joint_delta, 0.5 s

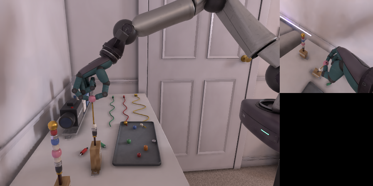R joints 41 45 56 86 -24 32 1, 650 45 220, -6 25 -97, 97 25 0, 7, tips 18 31 106, 18 61 108, 7 45 63, -11 42 56, -22 42 51. Torso joints 627. Base. Camera 507 572 401, 1 -96 -28, -100 -1 0

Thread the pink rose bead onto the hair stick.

R512527509503508489487493t500504498i501494497m500500500r500500500l501500500 B500500500
